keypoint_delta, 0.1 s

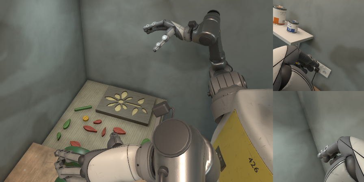R 100 453 809, -83 54 -14, -29 -20 94, 104, tips 9 -10 133, 25 112 135, 7 113 135, -11 113 131. L -69 411 251, -43 60 68, 84 0 54, 104, tips 9 10 133, 25 -112 135, 6 -113 135, -11 -113 131. Camera 1039, 6 69 72, 100 -9 0

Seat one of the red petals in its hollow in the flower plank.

R500499500501500500501500500m500497500 L500499500500500500500500500
